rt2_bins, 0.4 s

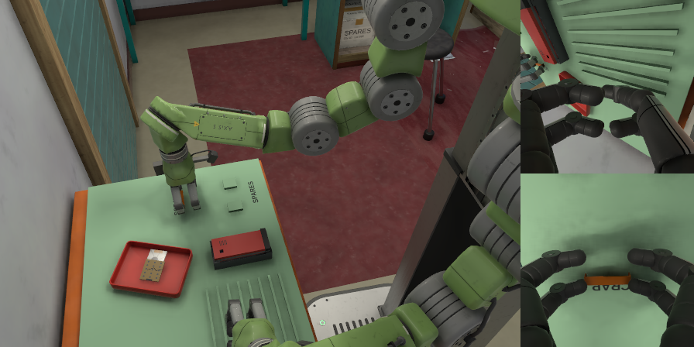R 500 -245 842, -5 0 -100, -4 100 1, 40, tips 18 -28 131, 18 28 131, -18 31 131, -18 -31 131. L 430 141 911, 20 -61 -77, 16 79 -59, 0, tips 0 0 147, 18 -11 108, -18 -11 109, -18 11 109. Base. Camera 434 463 1664, -11 -67 -73, -98 18 -2

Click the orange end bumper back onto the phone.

0 126 134 164 128 128 128 175 128 128 128 128 128 128 128 126 127 128 130 127 128 128 128 128 128 128 254 128 128 128 128 128 128 128 128 128 128 128 128 128 128 128
